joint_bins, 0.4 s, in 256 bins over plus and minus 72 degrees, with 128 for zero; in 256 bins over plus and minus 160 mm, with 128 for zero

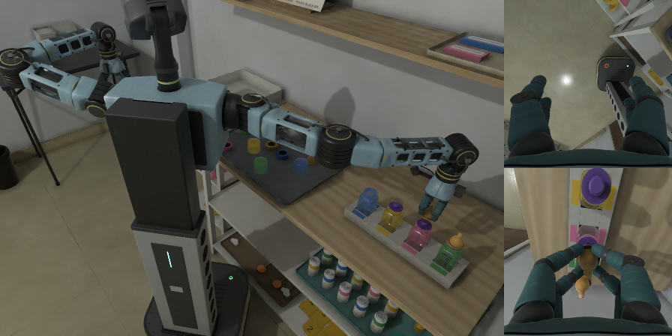R joints 90 125 -89 47 89 -91 -46, -30 -781 171, 0 0 -100, 84 -54 0, 9, tips 19 -13 131, 19 13 130, -19 14 130, -19 -12 130. L joints 21 107 -2 128 -65 95 -54, 328 341 290, 0 0 -100, 0 -100 0, 112, tips 19 66 131, 19 -66 131, -19 -66 131, -19 66 131. Torso joints 721. Base. Camera -808 -388 893, 77 13 -62, 17 -99 0

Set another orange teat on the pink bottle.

134 128 119 128 128 133 128 0 128 128 128 128 128 128 128 128 128 128 128 128 128 128 128 128 128 128 128 255 128 128 128 128 128 128 128 128 128 128 128 128 128 128 128 128
